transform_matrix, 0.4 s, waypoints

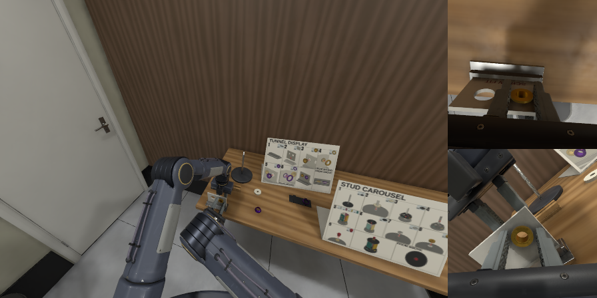R 544 70 63, 97 -26 0, -21 -78 -59, 36. L 572 62 66, -4 1 -100, -27 -96 0, 29. Base. Camera 61 9 774, 81 7 -59, 9 -100 0
right matrix: -0.156 -0.206 0.966 0.544 -0.570 -0.780 -0.258 0.070 0.807 -0.591 0.004 0.063; gripper: 0.036
left matrix: 0.963 -0.266 -0.035 0.572 -0.266 -0.964 0.009 0.062 -0.036 0.001 -0.999 0.066; gripper: 0.029
base: 0.000 0.000 0.000

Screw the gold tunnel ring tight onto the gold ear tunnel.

right matrix: -0.155 -0.206 0.966 0.544 -0.569 -0.781 -0.258 0.069 0.807 -0.590 0.004 0.063; gripper: 0.000
left matrix: 0.963 -0.266 -0.035 0.572 -0.266 -0.964 0.009 0.062 -0.036 0.000 -0.999 0.066; gripper: 0.000
